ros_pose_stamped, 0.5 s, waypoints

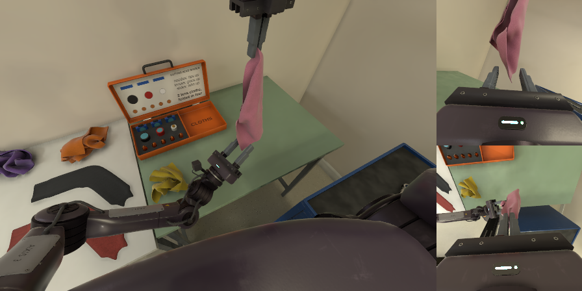R 474 -203 462, 0 0 -100, 18 -98 0, 3. L 404 -187 204, 40 -82 41, -91 -30 29, 46. Base. Head -16 54. Camera 125 -21 640, 56 -16 -81, -27 -96 0
right_pose: {position: {x: 0.4736, y: -0.2032, z: 0.4615}, orientation: {x: -0.996, y: -0.090, z: 0.000, w: 0.001}}
right_gripper: {position: 0.0025}
left_pose: {position: {x: 0.4043, y: -0.1871, z: 0.2039}, orientation: {x: 0.501, y: -0.208, z: 0.630, w: 0.556}}
left_gripper: {position: 0.0457}
base: {forward: 0.0000, left: 0.0000, turn_left: 0.000}
head: {pan: -0.278, tilt: 0.949}

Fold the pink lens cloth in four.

right_pose: {position: {x: 0.4735, y: -0.2029, z: 0.4617}, orientation: {x: -0.996, y: -0.091, z: 0.000, w: 0.001}}
right_gripper: {position: 0.0000}
left_pose: {position: {x: 0.4041, y: -0.1867, z: 0.2035}, orientation: {x: 0.501, y: -0.208, z: 0.630, w: 0.556}}
left_gripper: {position: 0.0057}
base: {forward: 0.0000, left: 0.0000, turn_left: 0.001}
head: {pan: -0.280, tilt: 0.949}
